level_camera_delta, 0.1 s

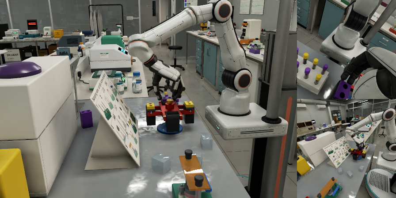R 81 391 1226, -1 99 15, 100 -1 9, 49, tips 21 30 177, 34 100 178, 9 100 178, -14 61 79, -31 59 72. Base. Camera 1374, -1 31 95, 100 2 0

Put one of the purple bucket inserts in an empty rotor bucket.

R500500500500500500509t501496500i500504500m500505500r500499502l500499502
